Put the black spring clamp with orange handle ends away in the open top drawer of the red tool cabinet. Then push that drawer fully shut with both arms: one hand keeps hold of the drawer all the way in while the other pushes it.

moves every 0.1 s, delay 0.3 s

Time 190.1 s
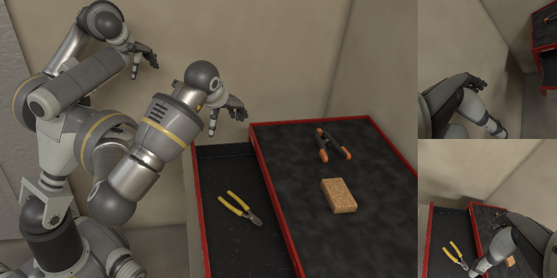C538 R508626430500600500562500579081t513490603i518589604m503590605r489590602l476588586e452629367 L447628506500600500438500422081t513510603i518411604m503410605r489410602l476412586e395604555

hold
R506502504499502501500t500503501i500497501m500496500r500496500l500497501
R514504510497504502500t500505501i500495501m500495500r500495500l500497502
R526507517494508502500m500495500r500495500
R536511523493511503500t500507502i500497501l500499501
R541514526493511503500t500514502i500493501m500495500
R542517526493511502500t500499500i500499500m500499500
R542518525495511501500t500496499i500501499
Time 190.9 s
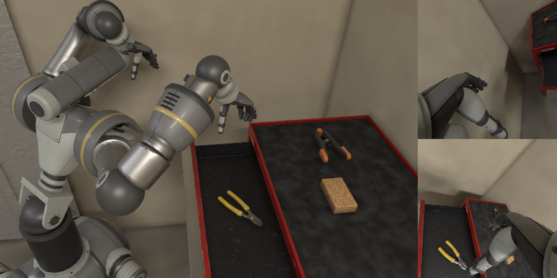C538 R516629436497600494568507573078t513494604i518584605m503585605r490585602l476585587e456624370 L447628506500600500438500422081t513510603i518411604m503410605r489410602l476412586e395604555

R542518524496511501500m500502500e528482530
R542519523496510501500t500497499
R542520523496510500500
R542521523498509499500
R541521522499509498500
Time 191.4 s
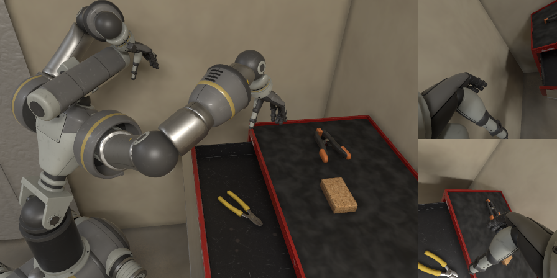C538 R539638449490598484581517555076t512495605i518583605m503583605r490584602l476584588e472612385 L447628506500600500438500422081t513510603i518411604m503410605r489410602l476412586e395604555

R541521521499509498500
R541521522499509498500e523496538
R541522522500508497500e522498539
R540522522500508496500
R540522522501508496500
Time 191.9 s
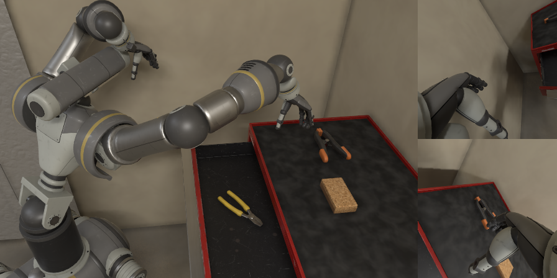C538 R562649461488598483590518540077t513495604i518584605m503584605r490584602l476584588e488609403 L447628506500600500438500422081t513510603i518411604m503410605r489410602l476412586e395604555

R540522523502508495500
R539522523502508495500
R539521523502507494500
R534518521502506494500
R526514516502505495500
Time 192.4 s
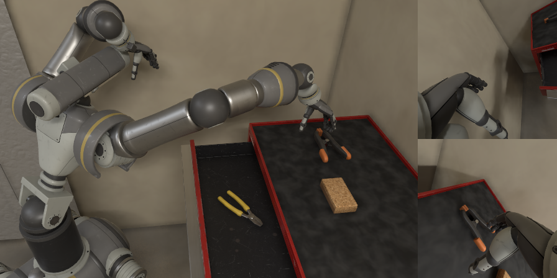C538 R584661473492599486596511525077t513495604i518584605m503584605r490584602l476584588e500611426 L447628507500600500438500422081t513510603i518411604m503410605r489410602l476412586e395604555

R515508510502503497500
R506503504
hold
hold
R500501500
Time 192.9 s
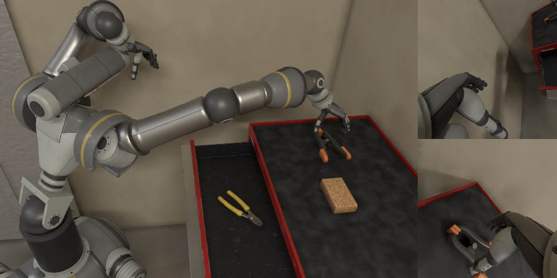C538 R598669482498599489599504516077t513495604i518584605m503584605r490584602l476584588e507621444 L447628507500600500438500422081t513510603i518411604m503410605r489410602l476412586e395604555

R499509499
R498517497500499500500
R499522498
R500521499
R500517500
R499512500
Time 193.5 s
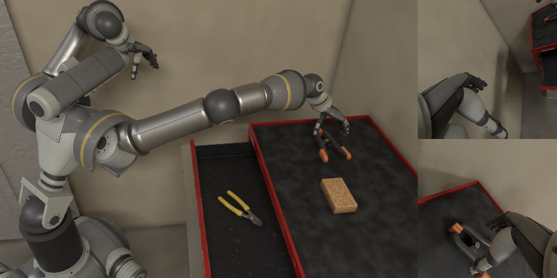C538 R598672482498599489598503517077t513495604i518584605m503584605r490584602l476584588e508622443 L447628506500600500438500422081t513510603i518411604m503410605r489410602l476412586e395604555

R500507500
hold
R500500500
hold
hold
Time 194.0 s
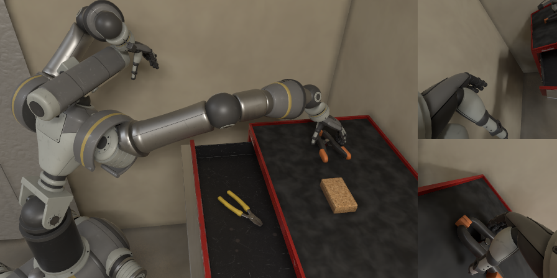C538 R598680481499599489598503517077t513495604i518584605m503584605r490584602l476584588e509624442 L447628506500600500438500422081t513510603i518411604m503410605r489410602l476412586e395604555

hold
Rt500504500i500496500m500497500r500497500l500497501
Rt500507500i500492500m500493500r500493500l500495503
Rt500510500i500490500m500490500r500490500l500492503
Rt500511500i500489500m500489500r500489500l500493503
Rt500511500i500489500m500489500r500489500l501492502
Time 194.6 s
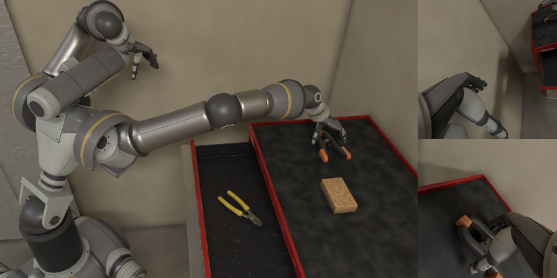C538 R598680481499599489598503517073t513497605i518581605m503582605r490583602l476583589e509624442 L447628506500600500438500422081t513510603i518411604m503410605r489410602l476412586e395604555

Rt500507500i500489500m500488500r500489500l501491501
Rt500508500i500498500m500500499r500499500l500494500
Rt500523498i500493500m500499500r500499500
Rt501538493i500488499m500497499r500498499
Rt501538492i499483498m500492499
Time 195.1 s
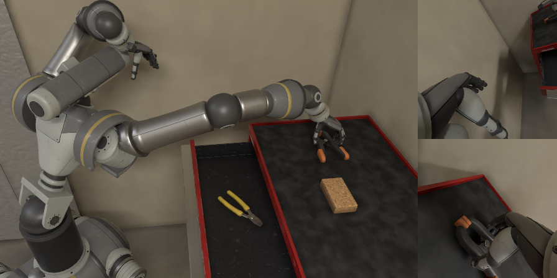C538 R598680481499599489598503517054t513503604i518569605m503569606r489570602l477570592e509624442 L447628506500600500438500422081t513510603i518411604m503410605r489410602l476412586e395604555

R497496497i499480497m500489498l500499500e497492497
R491489493
R480480490t501535491
R468474487500502500500m501489498
R460473488500503500500
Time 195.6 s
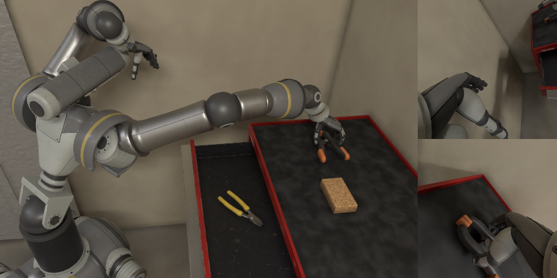C538 R596678480499599489598503517052t513507605i517571606m503572605r489573602l477568592e507621440 L448628507500600500438500422081t513510603i518411604m503410605r489410602l476412586e395604555

R456476490500503500500
R453481493500503500500
R451485495500504501500e475480474
R450488497499505501500e477485476
R449493499499505501500e481492475
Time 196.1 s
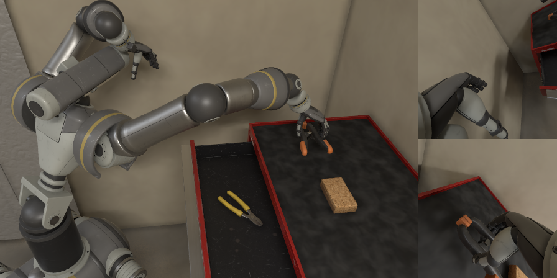C538 R577667475499599490599502514052t514508605i517571606m503572605r489573602l477568592e498608426 L447628506500600500438500422081t513510603i518411604m503410605r489410602l476412586e395604555

R449497500500505500500t500535491i500480497r501494500e483495478
R449503501500505500500e488500480
R450510502500505501500e491499486
R452517503500505501500e493497493
R456524503500505501500e502505495
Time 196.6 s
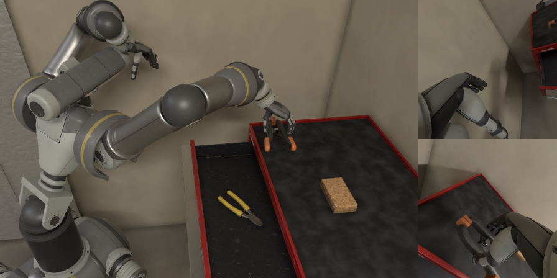C538 R550663473498599490600502505052t513508605i517571606m503572605r489573602l477568592e486601412 L447628506500600500438500422081t513510603i518411604m503410605r489410602l476412586e395604555

R461531504500505501500e508509500
R468538504500504501500
R474543504
R481546503
R488547502t499535491r501495500
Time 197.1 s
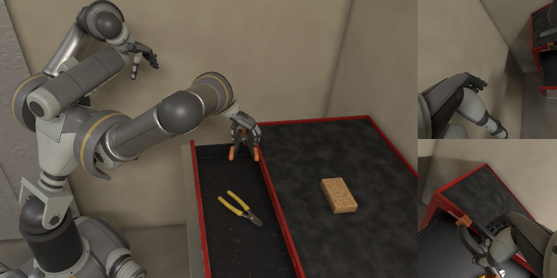C538 R524678475497599490600503495052t513508605i517571606m503572605r489573602l477568592e486603409 L448628507500600500438499422081t513510603i518411604m503410605r489410602l476412586e395604555

R494543502
R497535502
R499526501
R500520500
R500513500
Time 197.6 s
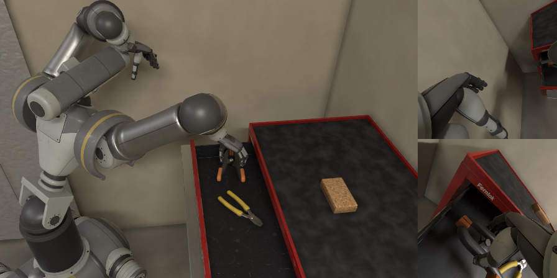C538 R518699476496599490600503495052t512507605i517571606m503572605r490573602l477568592e495608416 L448628507500600500438500422081t513510603i518411604m503410605r489410602l476412586e395604555

hold
Rt502535491
hold
hold
Rt501518498i500490499m500494499r500497500
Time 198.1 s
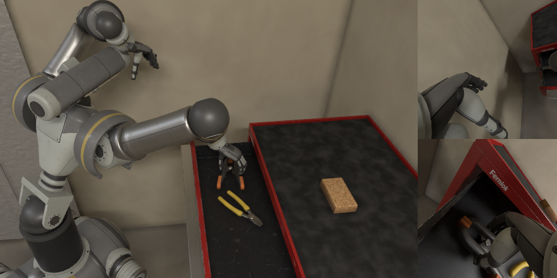C538 R518707477496599490600503495052t511507605i518571606m503572605r490573602l477568592e500614419 L447628506500600500438500422081t513510603i518411604m503410605r489410602l476412586e395604555

R500500500t499500500i500499500m500499500r500500501
Rt500499500i500501500m500501500r500501500l500501500
Ri500501500m500501500r500501500
Rt500501500i500501500m500501500r500501499l500502500
Rt500501500i500501500m500502500r500502500l500502500
Rt500496500i500505500m500505500r500505500l500506500
Rt501494500i500506500m500506500r500505500l500508499
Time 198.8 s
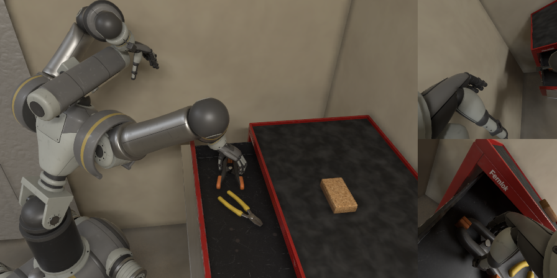C538 R518707477496599490600503495056t511504604i518572605m503574605r490575602l476569592e500614419 L447628506500600500438500422081t513510603i518411604m503410605r489410602l476412586e395604555

Rt501496500m500504500r500503500
Rt501500500i500501500m500501500r500500499
Ri500499500m500498500r500498500
Ri500498500m500497500r500498500
hold
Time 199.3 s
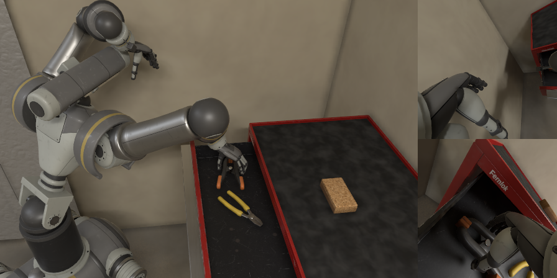C538 R518707477496599490600503495067t512500604i518578606m503579605r490579602l476577591e500614419 L447628506500600500438500422081t513510603i518411604m503410605r489410602l476412586e395604555

Rt500501500r500499500
R500498500
R500494500e496493501
R500489500e493490500
R500484500e492491496
R500487500
R500493500
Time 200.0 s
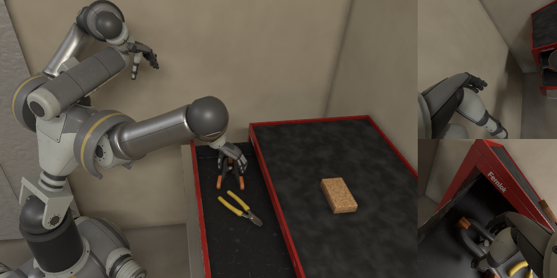C538 R518705477496599490600503495062t512502604i518576606m503577605r490577602l476578591e499613419 L447628506500600500438500422081t513510603i518411604m503410605r489410602l476412586e395604555

hold
hold
hold
R500497500 L499497499
R500490500501500499500e501503490 L498490497501500499500e496492495
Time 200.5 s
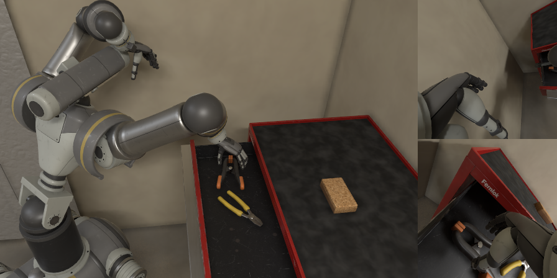C538 R518701477496599490600503495062t512502604i518576606m503577605r490577602l476578591e496610418 L447628507500600500438500422081t513510603i518411604m503410605r489410602l476412586e395604555

R500481499e501501485 L497482496e492485492
R499474498501500499500e499494486 L496475494501500499500e489481490
R498472498e497490489 L497473497501500499500e489481490
R500478500500500500500e497488493 L500478500e490483491
R501483500e497485497 L501483501e490485492
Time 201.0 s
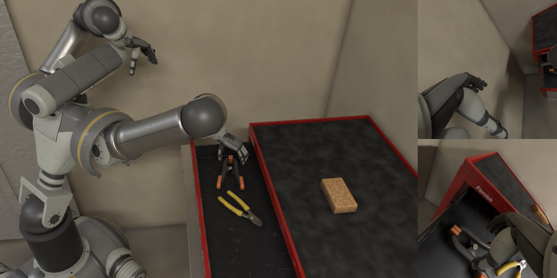C538 R518694477498600491600502495062t512502604i518576606m503577605r490577602l476578591e496610414 L446622505501600501438501422081t513510603i518411604m503410605r489410602l476412586e393600553

R500481500e496481499 L500481500e488482491
R499477500e494478500 L499478500e486480490
R499480500e494478502 L500479501e487482491
R501483501e494478503 L501482502e488483491
R501482501e493477503 L502481502e487482490
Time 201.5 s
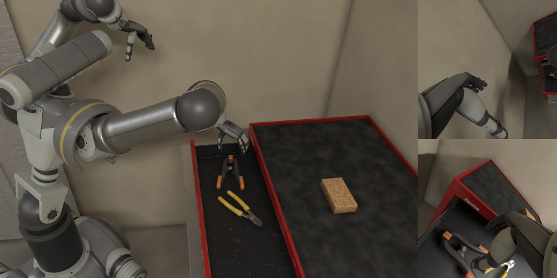C538 R518681476498600492600502495062t512502604i518576606m503577605r490577602l476578591e494602410 L446610504502600502438502422081t513510603i518411604m503410605r489410602l476412586e387590548

R500481500e493477504 L502481502499500501500e487481490
R500485500499500501500e494479507 L503485504e488483491
R501494501e496485509 L504493505499500501500e492490495
R501502502499500501500e499494506 L504500505499500501500
Re501502502
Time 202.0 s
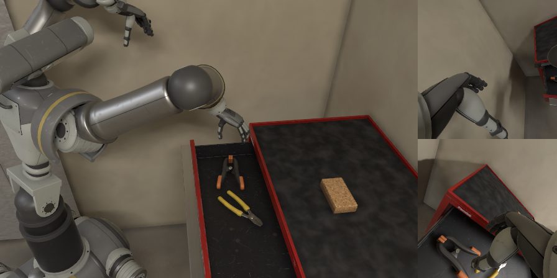C538 R518671476498600492600502494062t512502604i518576606m503577605r490577602l476578591e490589412 L446599505501600501438501422081t513510603i518411604m503410605r489410602l476412586e380579542

hold
hold
hold
R500497499502498497500t500502500i500499500m500498500r500498500l501495501 L501505498499502499500e495496500
R502497500505496495500t500505500i500496500m500495500r500495500l501492501 L506513499498504499500e491494501
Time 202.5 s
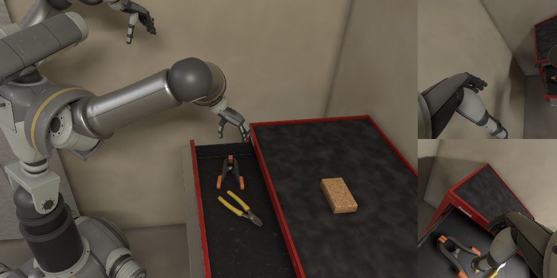C538 R518671477496599490600503494062t512502604i518576606m503577605r490577602l476578591e490586414 L448599507499600499438499422081t513510603i518411604m503410605r489410602l476412586e378578542

R502494500508494492500t500505500r500495500 L508518498498507499500e492496502
R500492499510493489500t500505500i500496500m500495500r500495500l500497500 L508523495498509499500e496503505
R499492499511492488500t500505500i500496500m500495500r500495500 L508526495498510499500e501511508
R498494499511491488500i500496500 L509527495497510498500
R497495498511491488500i500499500m500499500 L509527494497509498500
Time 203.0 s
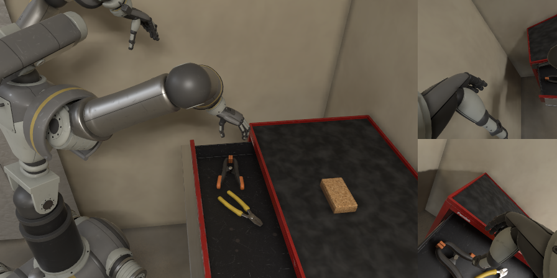C538 R519669477506600499600494501054t512506604i518573606m503572605r490572602l477570592e489587409 L450604505501600497432499427081t513510603i518411604m503410605r489410602l476412586e375576542

R495495497511492488500t501512499i500494499m500497499 L507527492497509498500
R494496497511492487500t500501500i500498500m500499500 L506527492497509498500
R492497497511492487500t500507500i500496500m500497500 L505527492498509498500
R491498496510492487500t500495500i500501500m500501500e496533472 L504527492498508498500
R490498495510492487500i500501500m500501500e494530475 L503527491497508498500e500508504
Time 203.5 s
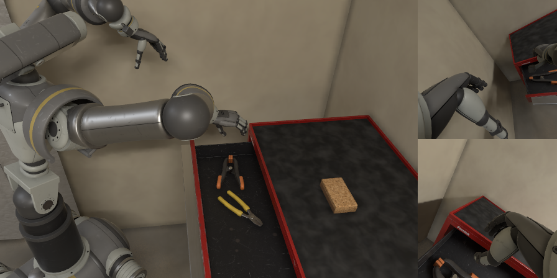C538 R518666477527594522594470513040t513515604i518567605m503567605r490568602l477570592e489596394 L454619502503600492420497440081t513510603i518411604m503410605r489410602l476412586e377584547

R487499495510493487500e494520482 L502526490497508498500e504519507
R485502496510493487500t500498500 L502527491497508498500e506526509
R485503496510492486500 L502527491497508498500
R482503493510492486500 L500526489498507497500
R479504492510493486500 L500526487498507497500
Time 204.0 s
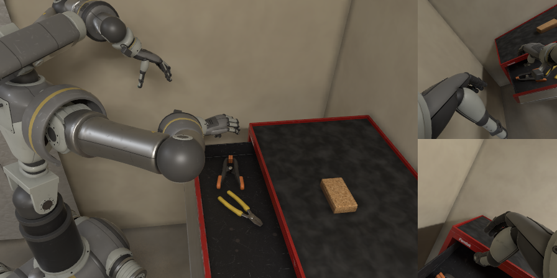C538 R512664475543579544582445517044t513511604i518567605m503568605r490568602l477570592e486611380 L456634496505599486411498454081t513510603i518411604m503410605r489410602l476412586e379594551

R478508493510494486500 L500527489497507498500
R474510493510494485500 L499527490497506498500
R469509490509494484500 L498527489497505497500
R465510488509495484500 L498526488497506497500e503529504
R462514488509497484500 L498527489498505497500e502530503
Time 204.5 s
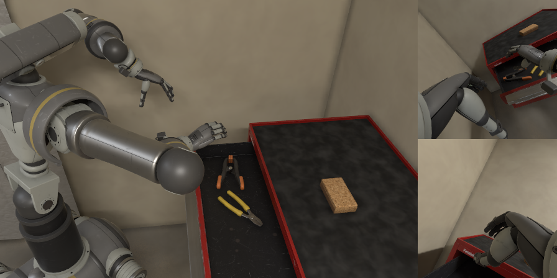C538 R502667472554556563562423514044t513511604i518567605m503568605r490568602l477570592e486617378 L457649491507598480406500466081t513510603i518411604m503410605r489410602l476412586e381605554

R459519487508499484500 L498527490498505497500
R455521486506501484500 L497526489497505497500
R455524486504504484500 L496527490497504497500
R458527487503508485500 L497528492497503496500
R465527489501511488500 L498528492497503496500
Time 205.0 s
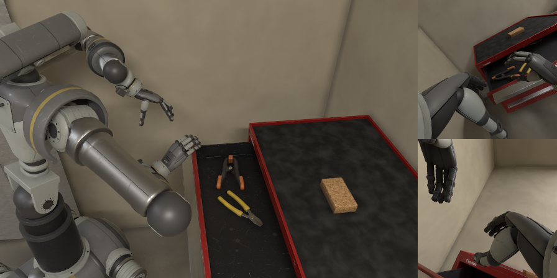C538 R482674465564528572536407504044t513511604i518568605m503568605r490568602l477570592e478643371 L456664484510596475403504476081t513510603i518411604m503410605r489410602l476412586e382619555

R473524492499514491500 L497528492497503496500
R485521496497516494500 L497528493498502496500
R495518499496517496500 L498528495498502496500
R504514501496517498500 L499528496497501496500
R510512503495517499500 L500527498497500496500
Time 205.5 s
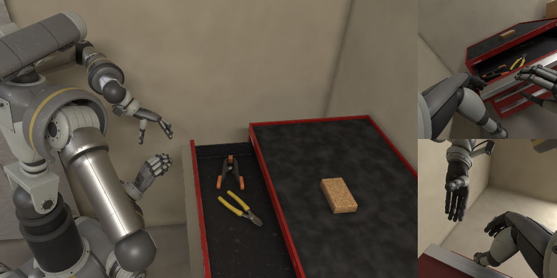C538 R463687459581511557514401498044t513511604i518568605m503568605r490568602l477570592e457671368 L454679479515594469402510481081t513510603i518411604m503410605r489410602l476412586e381634555

R517509504495516499500 L502522499498500497500
R522506505497514500500 L504516500498500498500
R525503504498509500500 L509508500
R525501504 L512502501
R523500502 L512500501
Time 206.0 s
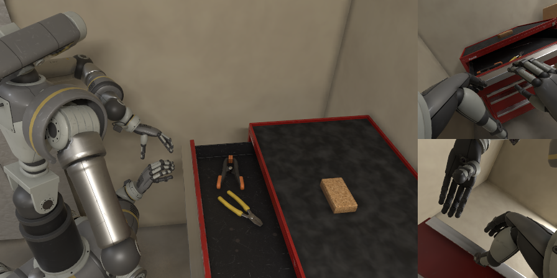C538 R469694459595511529511401502044t513511604i518568605m503568605r490568602l477570592e446684373 L454692478521591465403515482081t513510603i518411604m503410605r489410602l476412586e377648554

R518500502e513495502 L510500501
R510500501
hold
L500499500
hold
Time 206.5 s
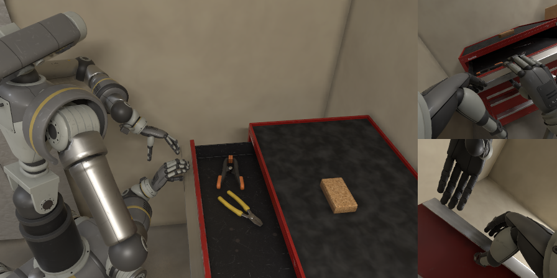C538 R481695461597511523511401503044t513511604i518568605m503568605r490568602l477570592e451684377 L460694478521591464403516482081t513510603i518411604m503410605r489410602l476412586e379649553

Rt500502500i500498500m500498500r500498500l500499500
Rt500505500i500495500m500495500r500495500l500495500
Rt500509500i500491500m500492500r500492500l500492500
Rt500511500i500489500m500490500r500490500l500490500
Rt500511500i500489500m500489500r500489500l500489500
